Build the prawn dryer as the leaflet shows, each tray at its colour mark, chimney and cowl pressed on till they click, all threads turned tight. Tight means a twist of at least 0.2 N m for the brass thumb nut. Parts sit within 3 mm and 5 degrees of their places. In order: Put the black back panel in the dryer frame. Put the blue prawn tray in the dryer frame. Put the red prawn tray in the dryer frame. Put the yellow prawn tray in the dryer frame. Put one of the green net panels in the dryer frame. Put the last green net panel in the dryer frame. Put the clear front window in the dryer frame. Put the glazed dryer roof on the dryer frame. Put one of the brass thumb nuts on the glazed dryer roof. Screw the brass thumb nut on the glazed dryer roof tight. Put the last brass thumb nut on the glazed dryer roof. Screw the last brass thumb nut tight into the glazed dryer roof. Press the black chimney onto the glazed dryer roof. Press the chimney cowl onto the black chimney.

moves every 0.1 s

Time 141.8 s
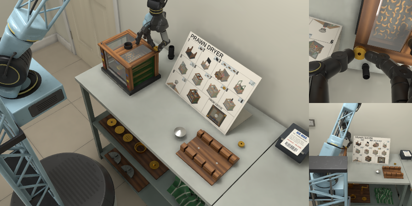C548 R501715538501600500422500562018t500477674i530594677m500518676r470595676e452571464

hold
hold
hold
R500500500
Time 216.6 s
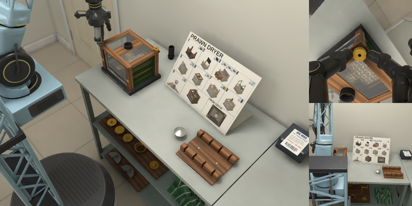C548 R432715552501600501490499600024t500474675i530595677m500521677r470600675e411553487

R500500500500448500500
R500500500500449500500
R500500500500449501500t500502499
R500500500500449501500
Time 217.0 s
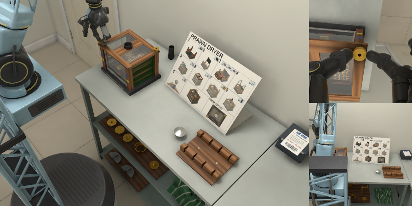C548 R432715552500600501425499566024t500474675i530595677m500521676r470600675e418554483

R500500500500448500500
R500500500500448500500
R500500499500449500500t500501500i500529481m500499501r500525482
R501500499500449500500t500505499i500525485m500493499r500520486
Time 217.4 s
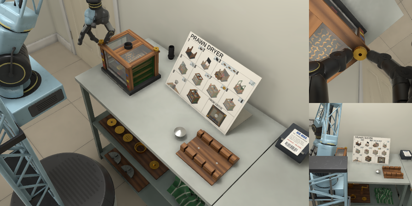C548 R432715552500600500400500498025t500474675i530608670m500522677r470610668e426557478

R500500499500453500500t500510497i500513492m500485495r500509494
R500500500500486500500t500510497i500494504m500482493r500493505
R500500500500525500500t500510497i500492506m500482493r500492506
R500500501500548500500i500492505r500492505
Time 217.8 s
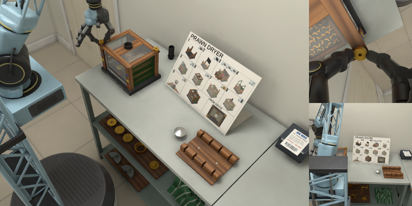C548 R431715552500600500400500494020t500477675i530611668m500520677r470610668e429558477

R500500501500553500500i500492505r500492505
R501500501500553500500r500492505
R501501500500552500500i500493504r500492505
R501501500500552500500
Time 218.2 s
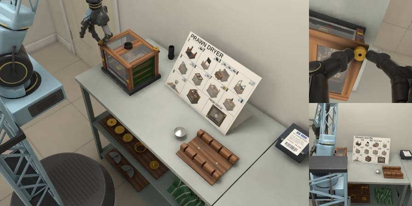C548 R432716552500600501423499564020t500477675i530602673m500520677r470601674e420555482

R500501500500552500500
R500501500500551500500i500497501
R500501500500551500500
R500501500500552500500i500497501r500499500
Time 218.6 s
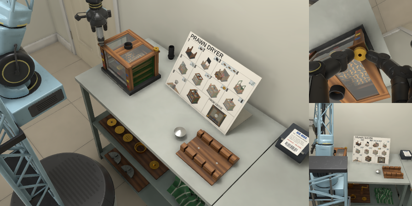C548 R432716552500600501488499599020t500476675i530598675m500519677r470599675e412553486

R500501500500552500500i500496501
R500501500500551500500
R500501500500551500500i500498501r500498501
R500501500500552499500
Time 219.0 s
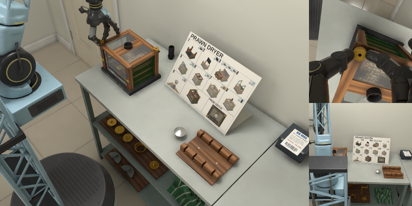C548 R432716552500600501559499581020t500476675i530595676m500519677r470598675e406552489

R499501500500552499500t500505498m500491497
R499501500500552500500t500501500m500500501r500501499
R499501501500536500500t500499500m500501500
R499501501500497500500
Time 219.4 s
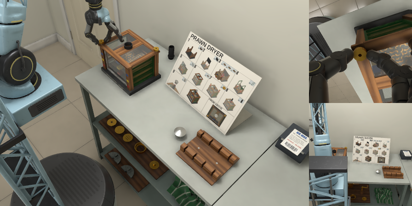C548 R432715552501600501594499535023t500475675i530595676m500521678r470597675e400552493

R500502501500464500500e514501494
R501501499500449500500i500502499m500500499r500502499
R501500499500447500500
R500500500500447500500
